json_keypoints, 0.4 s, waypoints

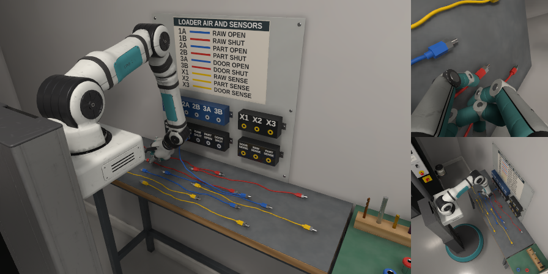R 539 257 918, 5 73 -68, 96 14 22, 21, tips 0 -14 145, -13 4 120, 15 22 108, -8 11 146, 20 7 92. Base. Camera -322 -642 1646, 73 51 -46, 55 -83 -4
{"arm": {"points": [533.1, 170.1, 999.9, 519.8, 254.6, 913.3, 559.2, 260.3, 922.4], "thumb": [0.0, -14.0, 145.1], "index": [-12.9, 4.0, 120.4], "middle": [15.5, 22.2, 108.2], "ring": [-8.3, 11.4, 146.3], "little": [20.0, 6.7, 92.3]}, "base": [0.0, 0.0, 0.000]}

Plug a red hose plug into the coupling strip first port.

{"arm": {"points": [538.9, 189.2, 977.3, 522.9, 273.1, 890.6, 561.9, 280.1, 899.6], "thumb": [0.0, -13.8, 145.2], "index": [-14.1, 4.2, 118.5], "middle": [15.5, 22.3, 108.1], "ring": [-8.0, 11.6, 146.2], "little": [20.1, 6.8, 93.3]}, "base": [0.2, 0.1, 0.000]}
